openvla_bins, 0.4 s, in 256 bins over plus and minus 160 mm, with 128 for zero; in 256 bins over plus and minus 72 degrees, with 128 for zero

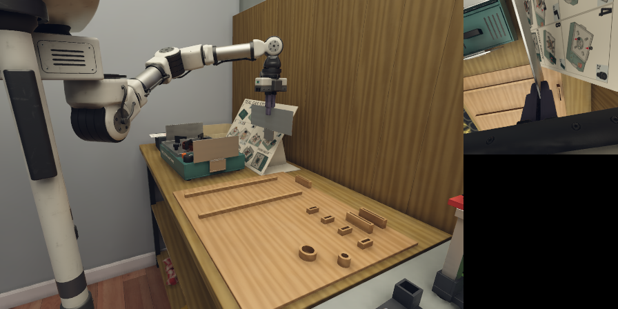R 142 -160 938, 0 96 28, 89 -13 44, 2. Base. Camera 1217, 1 -96 -29

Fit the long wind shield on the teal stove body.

75 117 188 128 127 127 1 128 128 128
